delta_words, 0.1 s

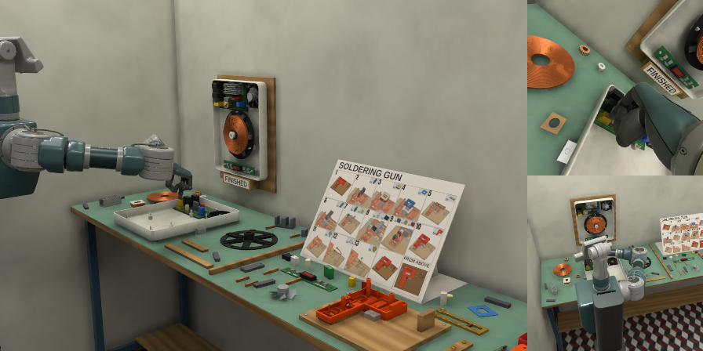R -310 545 2078, 1 100 1, 78 -1 63, 0, tips 21 44 81, 17 48 125, 6 43 75, -10 40 66, -22 39 60. Base. Camera 605, 0 22 98, 100 1 0

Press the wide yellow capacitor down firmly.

R down 15t500500500i500499500m500500500r500500500l501500500 B500500500
